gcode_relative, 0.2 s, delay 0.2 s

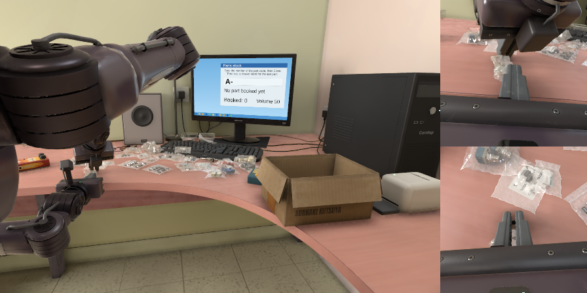R 614 -30 17, 58 31 -76, 47 -88 0, 6. L 538 -52 12, 100 6 -3, 6 -100 1, 0. Camera -236 -384 321, 96 -10 -26, -10 -99 1

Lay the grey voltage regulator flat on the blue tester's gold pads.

T1 G91 G1 X1.7 Y0.1 Z5.0
